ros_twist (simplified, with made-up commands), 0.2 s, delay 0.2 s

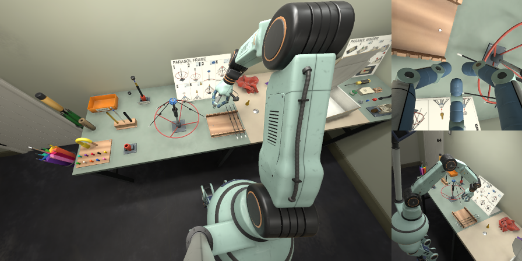R 481 0 177, -16 33 -93, 22 93 29, 18, tips 0 -17 147, 14 8 146, -15 8 146. Base. Camera 35 199 774, 45 -8 -89, -18 -98 0

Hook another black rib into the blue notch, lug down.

twist: {linear: {x: -0.007, y: -0.183, z: -0.087}, angular: {x: -0.71, y: 0.25, z: -1.18}}
gripper: {position: 0.018}
thumb: {thumb_x: 0.000, thumb_y: 0.000, thumb_z: 0.000}
index: {index_x: 0.000, index_y: 0.000, index_z: 0.000}
middle: {middle_x: 0.000, middle_y: 0.000, middle_z: 0.000}
cmd_vel: {linear: {x: 0.000, y: 0.000}, angular: {z: 0.00}}
